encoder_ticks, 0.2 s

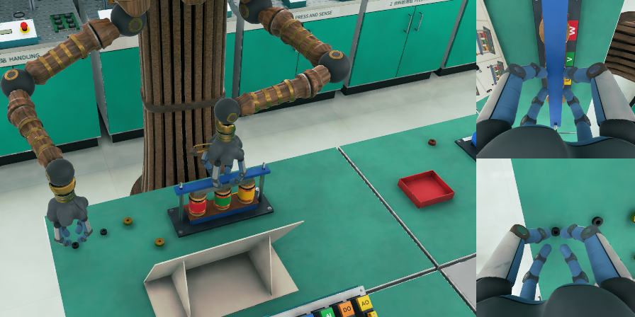R joints 75 74 -98 92 74 -82 -31, 636 -546 57, 0 0 -100, 64 77 0, 33, tips 0 -26 179, 27 0 179, 0 27 179, -26 0 179. L joints 23 88 -97 105 -94 83 -48, 608 -27 177, 0 0 -100, -64 -76 0, 48, tips 0 34 178, 34 -1 179, 1 -34 178, -33 1 178. Torso joints 337. Base. Camera 1941 -467 1478, -71 26 -65, 30 95 6
2897,2894,929,3095,2888,1112,1700,33,0,-26,179,27,0,179,0,27,179,-26,0,179,2309,3046,941,3244,973,2995,1507,48,0,34,178,34,-1,179,1,-34,178,-33,1,178,337,0,0,2048

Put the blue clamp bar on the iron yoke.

2896,2894,929,3095,2888,1112,1699,33,0,-27,179,27,0,179,0,26,179,-26,0,179,2310,3045,940,3244,972,2994,1506,50,0,35,177,36,-1,178,1,-36,178,-34,0,177,337,0,0,2048
